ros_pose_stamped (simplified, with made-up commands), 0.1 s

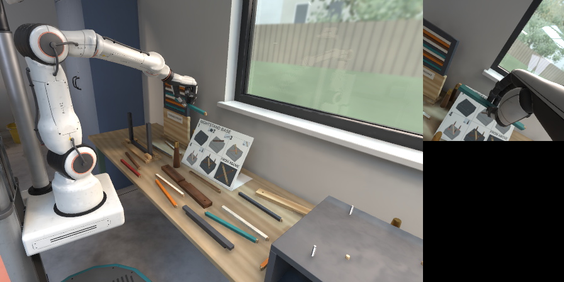R 611 236 1175, 31 13 -94, 94 13 33, 7, tips 21 53 176, 33 81 177, 10 82 177, -14 61 79, -31 59 72. Base. Camera 61 -839 1461, 51 77 -38, 84 -54 5
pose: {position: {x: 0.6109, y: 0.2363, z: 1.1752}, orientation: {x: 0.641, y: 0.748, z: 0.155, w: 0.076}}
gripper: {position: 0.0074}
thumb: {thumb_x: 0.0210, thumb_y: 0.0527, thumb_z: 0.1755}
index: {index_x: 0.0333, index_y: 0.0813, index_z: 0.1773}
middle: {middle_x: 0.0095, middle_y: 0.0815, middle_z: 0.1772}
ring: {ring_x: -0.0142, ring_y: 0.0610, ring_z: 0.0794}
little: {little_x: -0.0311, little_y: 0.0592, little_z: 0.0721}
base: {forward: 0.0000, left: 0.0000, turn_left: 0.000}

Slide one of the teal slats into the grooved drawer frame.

pose: {position: {x: 0.6106, y: 0.2365, z: 1.1757}, orientation: {x: 0.641, y: 0.748, z: 0.154, w: 0.078}}
gripper: {position: 0.0000}
thumb: {thumb_x: 0.0222, thumb_y: 0.0787, thumb_z: 0.1655}
index: {index_x: 0.0317, index_y: 0.0691, index_z: 0.1723}
middle: {middle_x: 0.0083, middle_y: 0.0684, middle_z: 0.1711}
ring: {ring_x: -0.0144, ring_y: 0.0614, ring_z: 0.0790}
little: {little_x: -0.0303, little_y: 0.0587, little_z: 0.0726}
base: {forward: -0.0088, left: 0.0548, turn_left: 0.000}
